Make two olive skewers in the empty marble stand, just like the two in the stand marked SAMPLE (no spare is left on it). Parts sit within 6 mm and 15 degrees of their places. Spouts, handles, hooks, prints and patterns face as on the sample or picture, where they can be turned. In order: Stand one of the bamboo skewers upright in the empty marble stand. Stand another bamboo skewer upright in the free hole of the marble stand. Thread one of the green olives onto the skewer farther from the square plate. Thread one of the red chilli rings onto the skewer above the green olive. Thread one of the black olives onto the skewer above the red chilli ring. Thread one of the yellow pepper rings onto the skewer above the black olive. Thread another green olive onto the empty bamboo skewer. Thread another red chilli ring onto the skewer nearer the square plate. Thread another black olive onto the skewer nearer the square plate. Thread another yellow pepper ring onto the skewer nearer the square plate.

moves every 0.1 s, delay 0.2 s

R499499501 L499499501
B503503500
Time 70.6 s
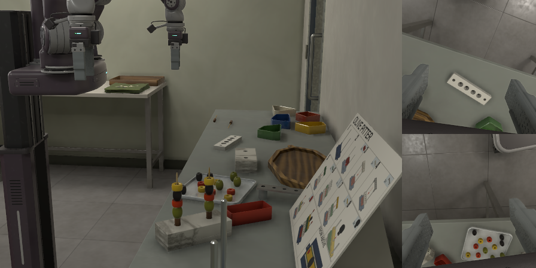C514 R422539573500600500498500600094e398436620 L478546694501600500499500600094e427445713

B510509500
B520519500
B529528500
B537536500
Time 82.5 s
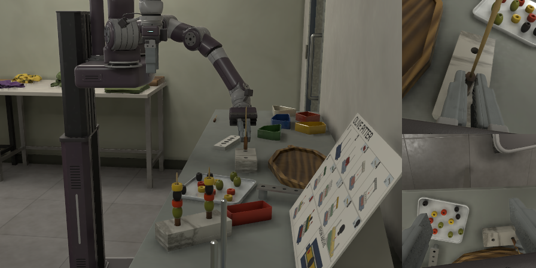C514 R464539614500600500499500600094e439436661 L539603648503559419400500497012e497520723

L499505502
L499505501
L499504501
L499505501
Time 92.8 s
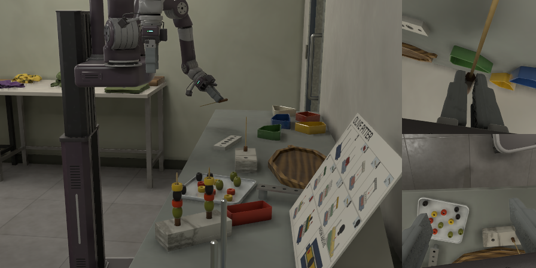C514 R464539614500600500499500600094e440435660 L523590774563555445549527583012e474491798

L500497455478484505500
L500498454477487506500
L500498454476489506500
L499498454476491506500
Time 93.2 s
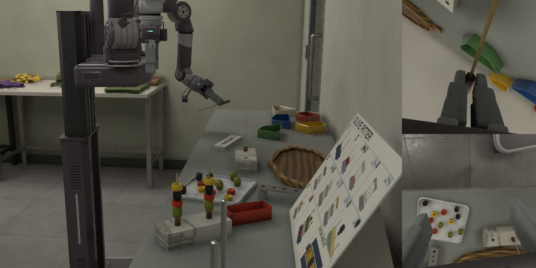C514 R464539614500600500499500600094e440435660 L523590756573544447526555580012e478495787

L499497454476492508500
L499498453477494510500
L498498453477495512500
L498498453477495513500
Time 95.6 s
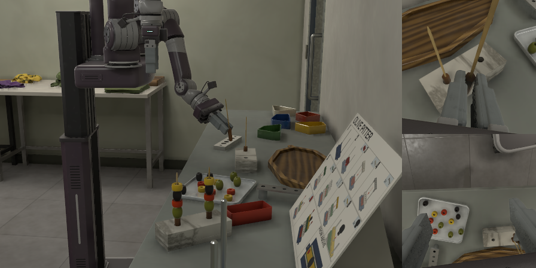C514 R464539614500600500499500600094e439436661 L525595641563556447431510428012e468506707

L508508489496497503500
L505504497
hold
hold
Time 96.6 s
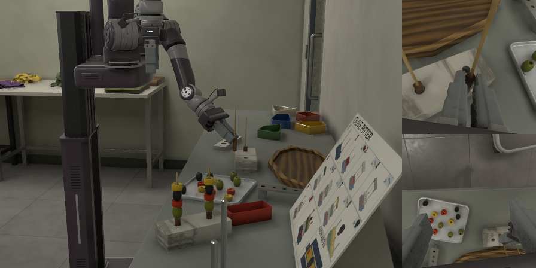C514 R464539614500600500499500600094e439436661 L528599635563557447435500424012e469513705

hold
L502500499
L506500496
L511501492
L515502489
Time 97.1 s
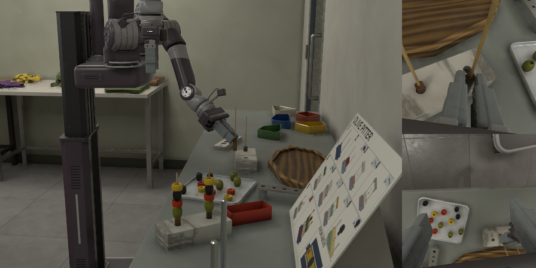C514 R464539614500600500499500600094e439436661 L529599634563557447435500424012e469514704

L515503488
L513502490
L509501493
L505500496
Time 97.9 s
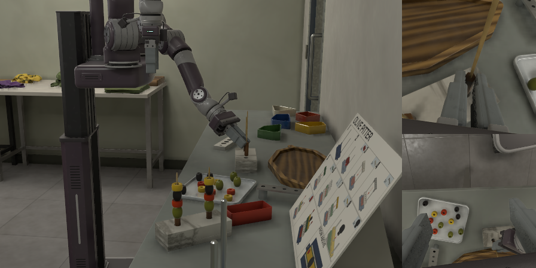C514 R464539614500600500499500600094e439436661 L537601628563557447435500424012e473522703

hold
hold
hold
L499498501
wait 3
L499500501
L499502501
L499504501
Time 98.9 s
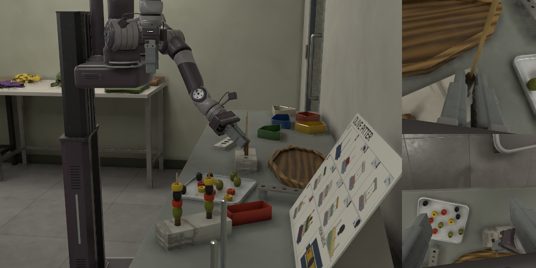C514 R464539614500600500499500600094e439436661 L537601628563557447435500424012e473522703

L499504501
L499504501
L499504501
L499505502
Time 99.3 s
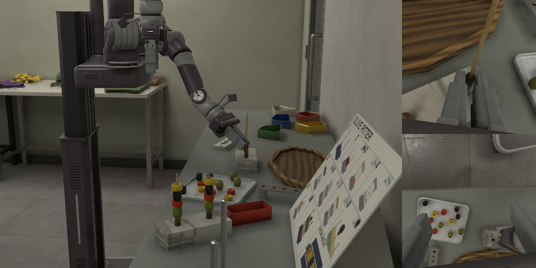C514 R464539614500600500499500600094e439436661 L537603628563557447435500424012e473524703

L499506502
L499505501
L499505501
L499505501
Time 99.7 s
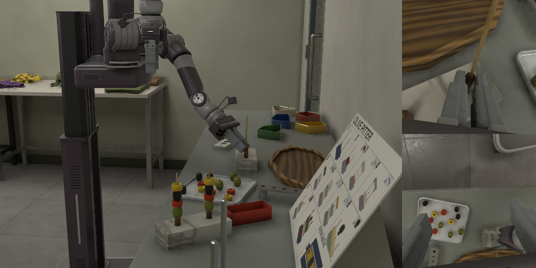C514 R464539614500600500499500600094e439436661 L537606628563557447435500424012e473527703

L500504501
L499505502
L499503502
L499501501
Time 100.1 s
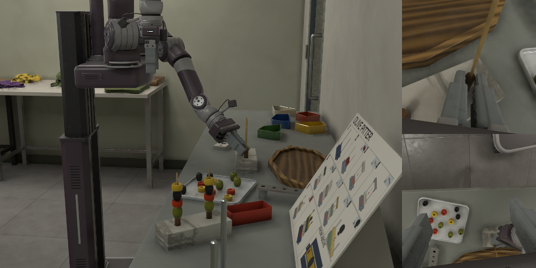C514 R464539614500600500499500600094e439436661 L537608628563557447436500424012e472530703

hold
hold
hold
R502501501501503500460 L499498502500500500516
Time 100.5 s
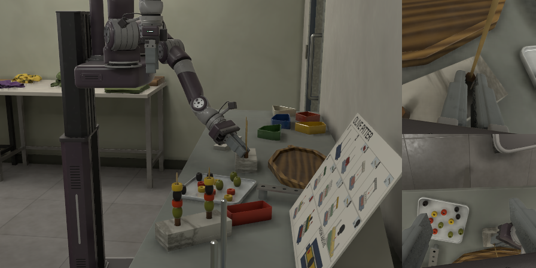C514 R464539614500600500499500600094e439436661 L537609628563557447435500424012e472531703

R505505500502507501460
R510509498503512501460 L499498502
R514512497503516501467 L497498503
R516513497504518502500 L494495505
R516513497504518502500 L491491510
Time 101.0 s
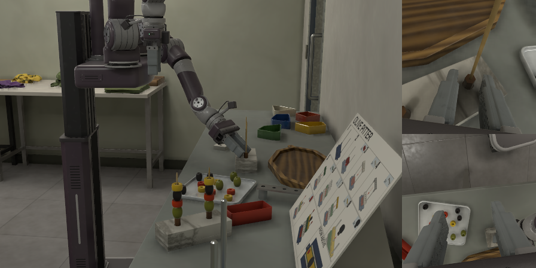C514 R467542613499600503511497599054e443438655 L537609628563557447435500424028e472529703

R516514497504518502500 L486483522500498500500
R515514497504519501500 L481476535500497500500
R515513498505519501500 L482471545500496500500
R515513498505519501500 L486472551501495500500
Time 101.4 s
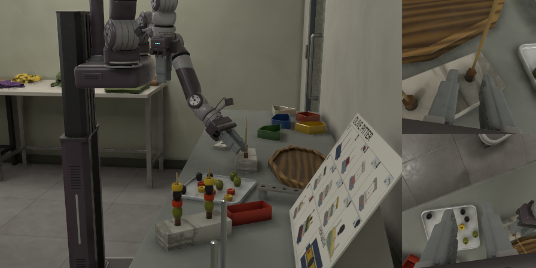C514 R474548611497599510537492593031e450442646 L532604634564557448436500423028e470517706

R516513497504518501500 L491473554501494500500
R517513496504518501500 L494475555501493500500
R517513497504518501500 L496475556500492500500
R517513497504519501500e507507491 L498476556500492499500e499465522
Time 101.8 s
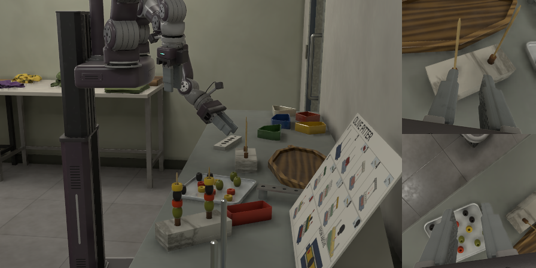C514 R481554610499598518560487579031e457447638 L527592654567557452441500419028e467499714

R517513497504519501500e513515485 L499476557501492499500
R516513496504518502500e513516484 L500477556501492500500
R516514496504518502500e513516484 L500479551500493500500
R517514496504519501500e511516486 L500484544500494500500
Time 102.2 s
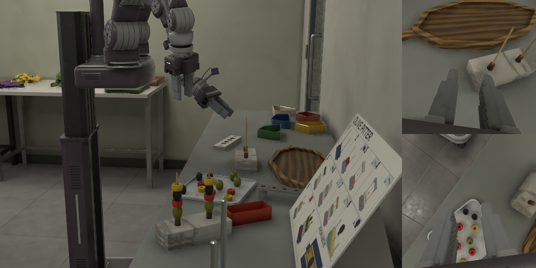C514 R489560608502597524580484558031e462453632 L526583677571557459450500413028e467485725

R517513496504519501500e510516487 L501488532501495500500
R517513496504518501500e510516488 L501492520
R517513496504519501500e509517488 L500495510500498499500
R517513496504519501500e509517489
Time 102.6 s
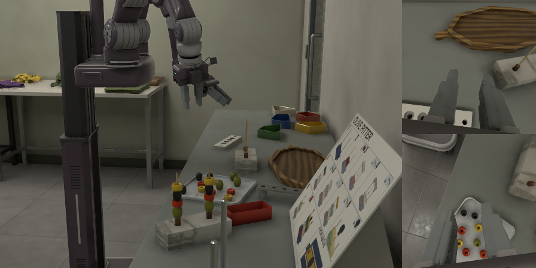C514 R496566606506595529593484534031e467460626 L526577692574557464456500410028e466478732

R517513496504518501500e509517489
R517512496504518501500e509517489
R517513496504519501500e508517490
R517513496504519501500e508517491
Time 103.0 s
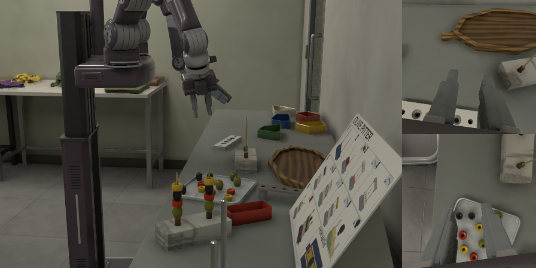C514 R503572604512594533599485507031e471467622 L526576693575557465457500410028e466478732

R517514496504519501500e508518491
R517514495504518501500e508518492
R517516495504518501500e508520492
R517516495504519501500e508520492
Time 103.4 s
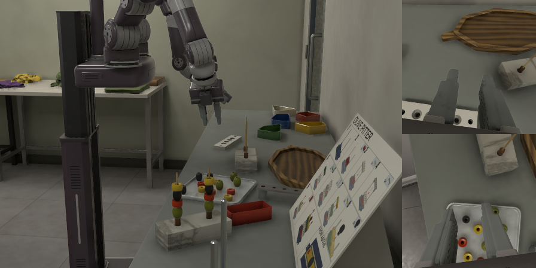C514 R511579602519592535597488479031e474474618 L526576693575557465457500410028e466478732

R517517496504519501500e508520493
R517518495504519501500e508521493
R517522495504519502500e508524493
R516525495504518502500e508526493
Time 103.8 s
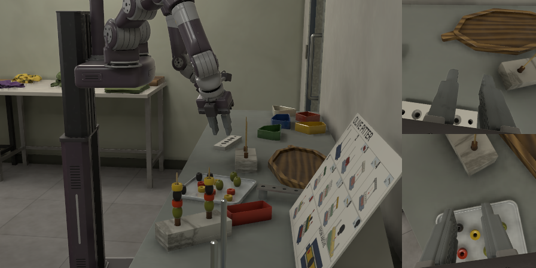C514 R519586599526590535588493454031e477483615 L526576693575557465457500410028e466478732

R515528496504516501500
R512530496503514500500
R507524498501509500500
R503516500500504500500
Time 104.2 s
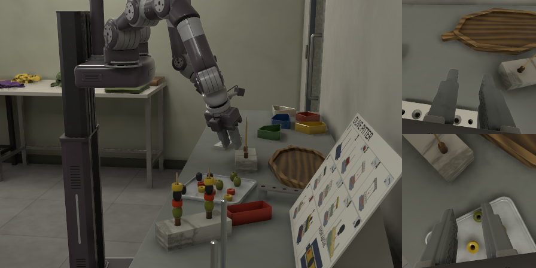C514 R526597597532588534575499433031e481494613 L526576693575557465457500410028e466478732

R500507501 L499499502
hold
hold
hold
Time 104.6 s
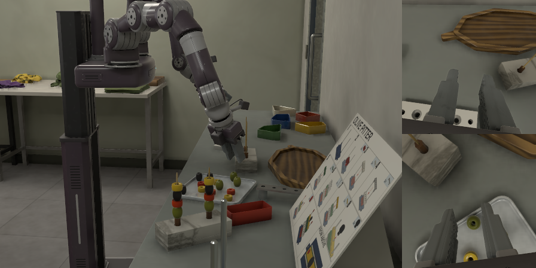C514 R527604596533588533571500429031e481498612 L526576694575557465457500410028e466478732

hold
hold
R499498501
R498497502
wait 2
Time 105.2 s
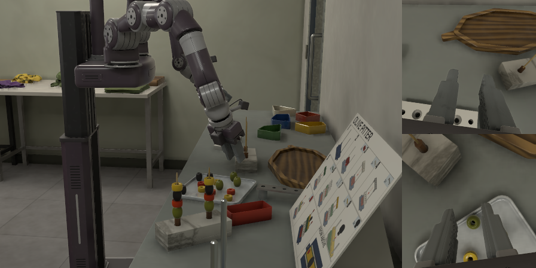C514 R527603596533588533571500429031e481498612 L526576694575557465457500410028e466478732

hold
R500502501
R500507501500499500500
R499515500500498500500
R498521499499497499500
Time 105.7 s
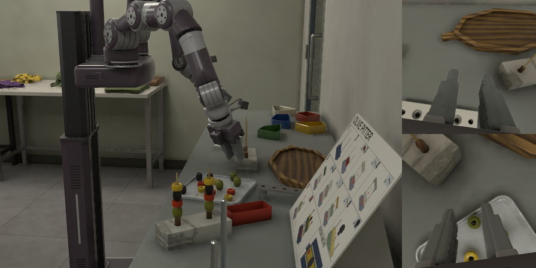C514 R527604597533588533571500429031e481499612 L526576694575557465457500410028e466478732

R498523499
R499520500500499500497
R499514501500500500496
R500508501
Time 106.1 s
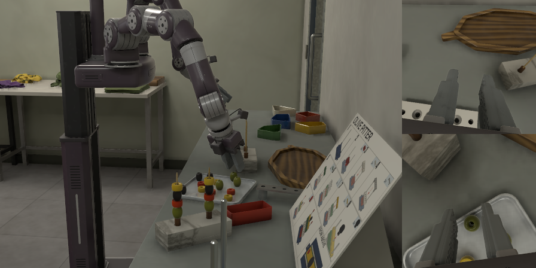C514 R527613596533588534573499432031e482508611 L526576694575557465457500410028e466478732

R500503501499500500497
hold
hold
R499499501500500500497
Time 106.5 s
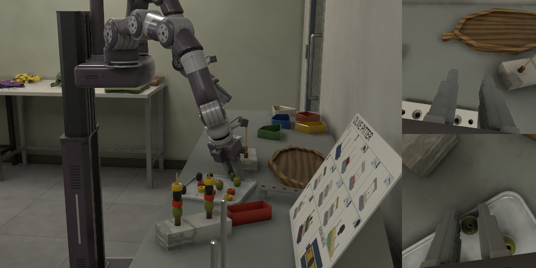C514 R527617596532588534573499432024e482511611 L526576694575557465457500410028e466478732

hold
R499499501500500500497
hold
hold
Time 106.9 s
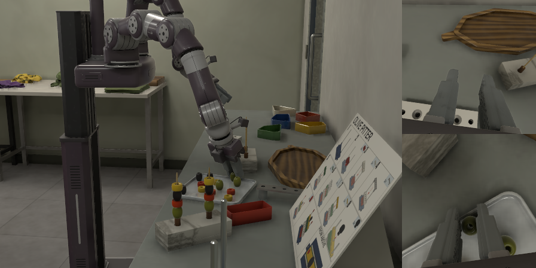C514 R527617596532588534573499432021e482511611 L526576694575557465457500410028e466478732

hold
R499491501
R499481502
R500466506500501500500
R499455513500503500500
R498449522500505500500
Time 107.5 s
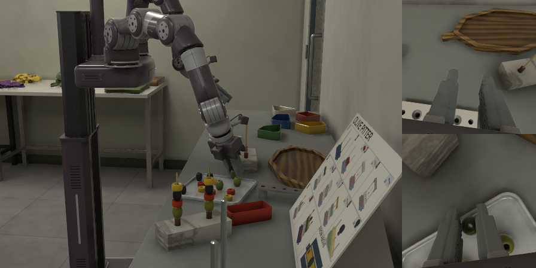C514 R527612596532589534573499432021e482504612 L526576693575557465457500410028e466478732

R498450530500507500500
R499454538501509500500
R498458543501510500500
R498462547501510500500
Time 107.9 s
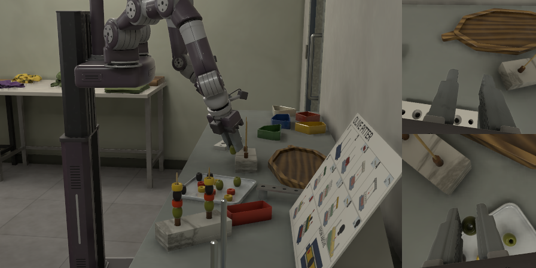C514 R527592606535589530567499426021e481481620 L526576694575557465457500410028e466478732

R498465549501511500500
R500468550501511500500
R503471550501511500500
R508479547501510500500
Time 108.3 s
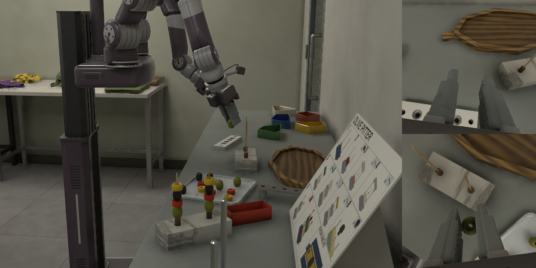C514 R527577624540588524554499416021e478464635 L526576694575557465457500410028e466478732

R512487541501508500500
R512496527501505500500
R510501515
hold
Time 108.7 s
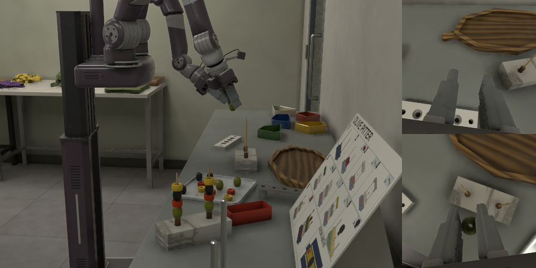C514 R531570642543588519543499410021e478458648 L526576694575557465457500410028e466478732

R501500503
hold
hold
R504500503
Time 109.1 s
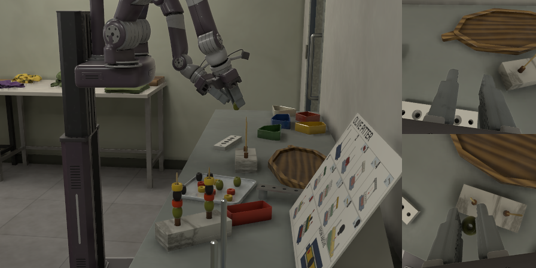C514 R533571644543588519542500409021e480459649 L526576693575557465457500410028e466478732

R510502505
R515504506
R517506507500500499500
R514506506
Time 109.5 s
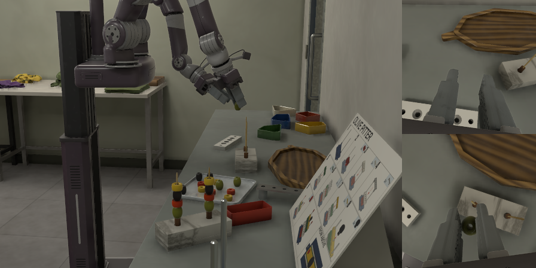C514 R536572645543588519542500409021e482460649 L526576694575557465457500410028e466478732

R509507505
R504508503
R501510502
R500513501
